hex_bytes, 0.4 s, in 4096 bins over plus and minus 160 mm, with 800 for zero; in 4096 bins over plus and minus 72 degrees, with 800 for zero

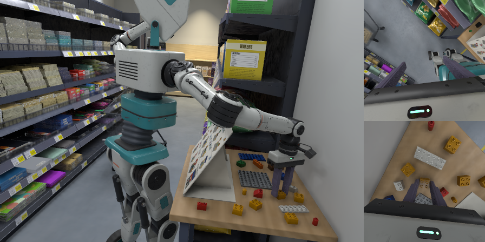R 397 499 796, 0 100 0, -94 0 -34, 38. L -154 111 1494, 0 100 0, 65 0 -76, 128. Base. Camera 520, 2 29 96, 100 -5 0

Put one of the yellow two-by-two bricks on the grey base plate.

7EA7FF7D77FF800807FFF800800800800800800000800800800
